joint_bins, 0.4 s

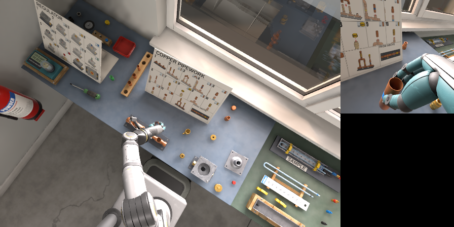R joints -43 19 8 123 114 -50 -14, 410 220 174, 36 24 -90, 55 -84 -1, 16, tips 13 24 105, 18 53 106, 3 53 105. Torso joints 575. Base. Camera 315 102 1176, 17 9 -98, 53 -85 2

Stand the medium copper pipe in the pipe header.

107 136 120 150 138 119 180 5 128 128 128 128 128 128 128 128 128 128 128 128 128
